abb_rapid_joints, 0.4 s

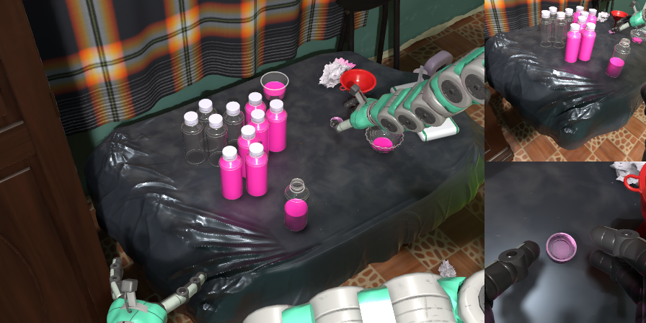R joints -41 34 27 13 165 6 -81, 853 -265 47, 74 -19 -64, -8 -98 19, 42, tips 0 -30 145, 12 29 146, -12 29 146. L joints 48 30 -1 9 67 30 -38, 727 471 277, 50 -81 -31, -84 -53 4, 126, tips 0 75 145, 12 -74 147, -12 -74 147. Camera 177 814 1240, 47 -48 -74, -74 -67 -3
T_ROB_R: MoveAbsJ [-41.1,34.1,27.0,12.8,164.9,6.5,-80.9], vmax, fine, tool0;
T_ROB_R: g_MoveTo 42.3;
T_ROB_R: Set_thumb [0.0,-30.4,145.5];
T_ROB_R: Set_index [11.5,29.0,146.3];
T_ROB_R: Set_middle [-11.5,29.0,146.4];
T_ROB_L: MoveAbsJ [48.0,30.0,-1.0,9.5,67.2,29.9,-38.0], vmax, fine, tool0;
T_ROB_L: g_MoveTo 126.1;
T_ROB_L: Set_thumb [0.0,75.2,145.4];
T_ROB_L: Set_index [11.5,-74.1,146.5];
T_ROB_L: Set_middle [-11.5,-74.1,146.5];

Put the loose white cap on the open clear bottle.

T_ROB_R: MoveAbsJ [-37.8,36.4,23.5,10.6,165.1,5.3,-74.7], vmax, fine, tool0;
T_ROB_R: g_MoveTo 42.7;
T_ROB_R: Set_index [11.5,29.6,146.1];
T_ROB_R: Set_middle [-11.5,29.6,146.1];
